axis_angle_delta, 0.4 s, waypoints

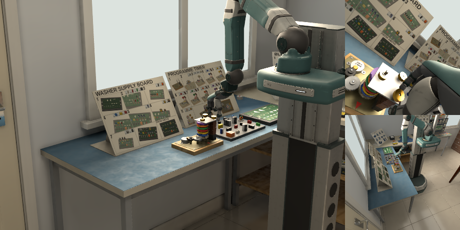R -6 -422 916, 0 0 -100, -19 -98 0, 22, tips 15 21 124, 15 72 125, 6 43 74. Base. Camera 1664 1004 1625, -67 -68 -31, -71 70 -1

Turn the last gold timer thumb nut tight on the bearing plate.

position: 0.0 0.9 0.3; rotation: -0.13 -0.24 0.96 0.2; gripper: 2.1; thumb: 0.0 0.0 0.0; index: 0.0 -0.1 0.0; middle: 0.0 0.0 -0.1
base: 0.0 0.0 0.0
